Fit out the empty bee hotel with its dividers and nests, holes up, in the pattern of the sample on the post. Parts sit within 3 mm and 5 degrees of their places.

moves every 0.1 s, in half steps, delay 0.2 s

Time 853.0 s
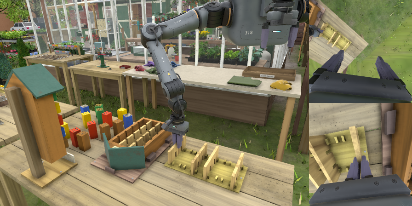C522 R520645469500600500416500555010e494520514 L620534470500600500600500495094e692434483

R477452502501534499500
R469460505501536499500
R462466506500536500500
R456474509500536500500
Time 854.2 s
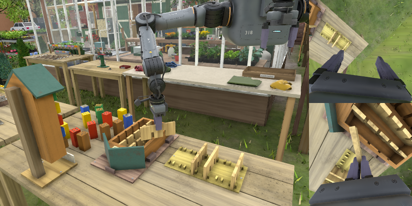C522 R496623474500600500477500597010e488509532 L620534470500600500600500495094e692434483

R447498509500536500500
R449500510500536500500
R447502509499536501500
R447504509499536501500
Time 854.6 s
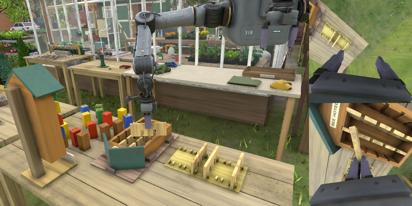C522 R485622476500600500506500600010e488508535 L620534470500600500600500495094e692434483

R449504510500536500500
R449508510500536500500
R452512507500536500500
R459518506500528500500
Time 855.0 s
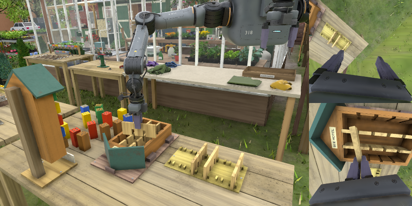C522 R473623478500600500533500594010e488508535 L620534470500600500600500495094e692434483

R469522505501520501500
R483514505
R494504500
hold
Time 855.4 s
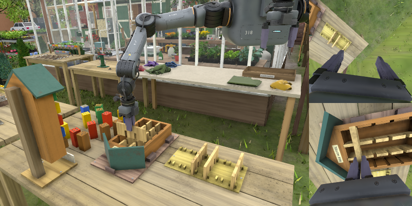C522 R464627480500600500554500584010e488510532 L620534470500600500600500495094e692434483

hold
R501508501
R501516501
R501520501499502499500e502502490
